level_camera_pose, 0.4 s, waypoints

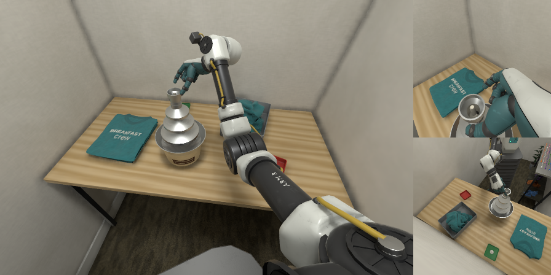R -104 350 611, -60 76 -25, -38 1 93, 52, tips 15 1 124, 15 93 126, 6 44 75, -10 40 66, -22 39 60. Base. Head -23 46. Camera 750, 0 72 69, 100 0 0
R474587403440576475462501593052t500500500i500500500m500500500r500500500l500500500 B500500500 E500500

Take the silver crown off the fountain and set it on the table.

R470593401441576475462501593047t500502500i500501500m500500499r500501500l500500499
